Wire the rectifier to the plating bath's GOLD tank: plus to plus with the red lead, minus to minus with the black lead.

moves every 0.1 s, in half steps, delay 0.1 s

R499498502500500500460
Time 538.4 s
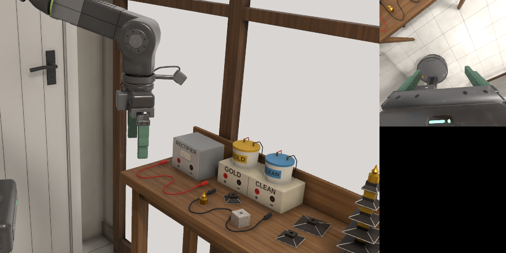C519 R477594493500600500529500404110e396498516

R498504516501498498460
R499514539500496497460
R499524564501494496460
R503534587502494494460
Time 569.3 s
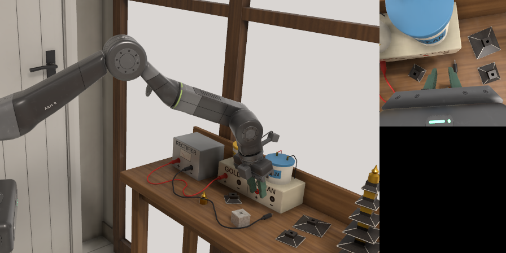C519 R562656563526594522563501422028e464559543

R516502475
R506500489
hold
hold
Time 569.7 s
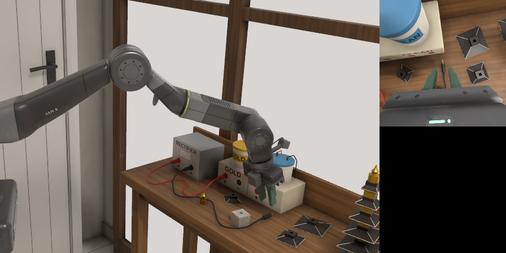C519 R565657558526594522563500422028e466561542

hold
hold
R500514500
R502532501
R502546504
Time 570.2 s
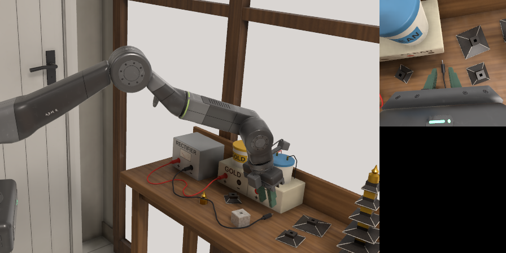C519 R565661558526594522563500422028e467564542

R502544504498498499500
R499536502
R498526499
R498514499
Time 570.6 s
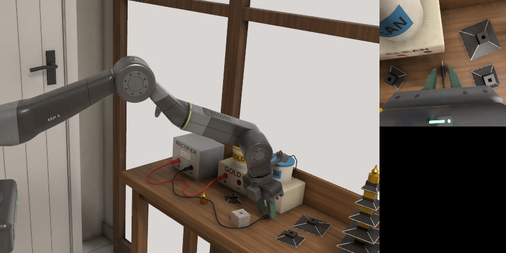C519 R566670559526594521564500423028e468569543

hold
hold
R497496500500500500472
hold
hold
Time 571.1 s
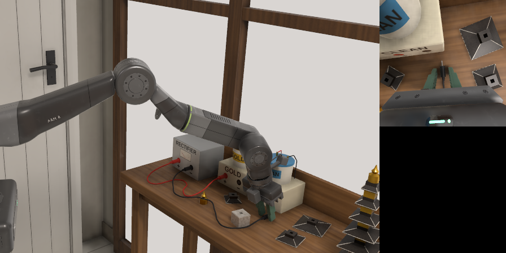C519 R566670559526594521564500423027e469570543

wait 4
R498498499
hold
hold
hold
R497474500
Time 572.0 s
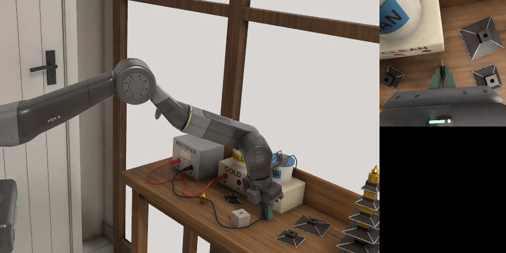C519 R566670558526594521564500423011e469570543

R496448499
R491422498
R488410496
R485400496501498498500
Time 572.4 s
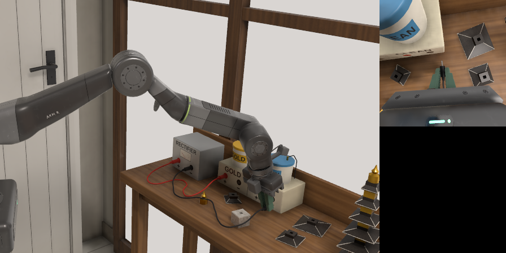C519 R565658558526594521563500423011e465559542

R479402502
R465422527500498500500
R452448554
R443478573500498500500
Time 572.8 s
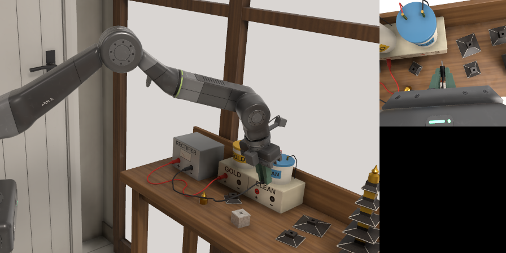C519 R559639562527594522565500424011e457545544

R442500581
R442512584500498500500
R445520581
R453544567502498501500
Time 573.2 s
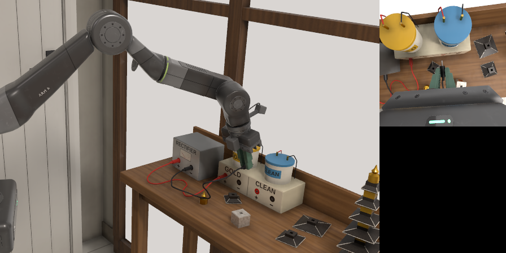C519 R547640580527594522565499424011e450540553

R467568551502498501500
R485580531
R494578515500498500500
R495558506
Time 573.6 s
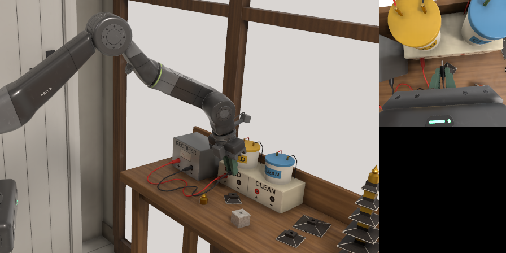C519 R541655590526594523566500425011e452547559

R498536503
R499518502
R497508500
hold
